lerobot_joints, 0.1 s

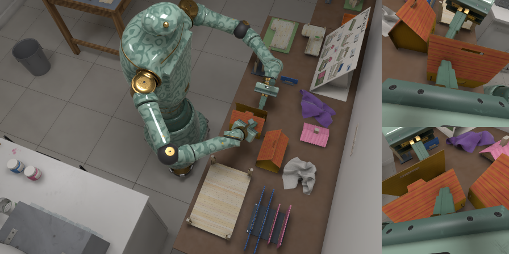R joints 78 49 -87 95 -73 34 -58, 558 -108 112, 29 79 -54, 94 -35 -1, 0. L joints 68 25 -66 75 -89 64 -78, 560 -13 113, 0 -85 -53, -100 0 0, 0. Torso joints 293. Base. Camera 677 -882 1510, -25 41 -88, 92 38 -9
{"right_j1.pos": 77.6, "right_j2.pos": 49.3, "right_j3.pos": -87.0, "right_j4.pos": 95.5, "right_j5.pos": -72.8, "right_j6.pos": 33.9, "right_j7.pos": -58.2, "right_grip.pos": 0, "left_j1.pos": 68.2, "left_j2.pos": 24.6, "left_j3.pos": -66.4, "left_j4.pos": 75.3, "left_j5.pos": -88.6, "left_j6.pos": 63.9, "left_j7.pos": -78.5, "left_grip.pos": 0, "t1.pos": 293.4, "forward.pos": 0.0, "left.pos": 0.0, "turn_left.pos": 0.0}

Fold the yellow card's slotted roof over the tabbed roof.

{"right_j1.pos": 77.6, "right_j2.pos": 49.3, "right_j3.pos": -87.0, "right_j4.pos": 95.5, "right_j5.pos": -72.8, "right_j6.pos": 33.9, "right_j7.pos": -58.1, "right_grip.pos": 0, "left_j1.pos": 68.8, "left_j2.pos": 22.9, "left_j3.pos": -66.8, "left_j4.pos": 75.0, "left_j5.pos": -89.4, "left_j6.pos": 63.0, "left_j7.pos": -76.5, "left_grip.pos": 0, "t1.pos": 293.3, "forward.pos": 0.0, "left.pos": 0.0, "turn_left.pos": 0.0}
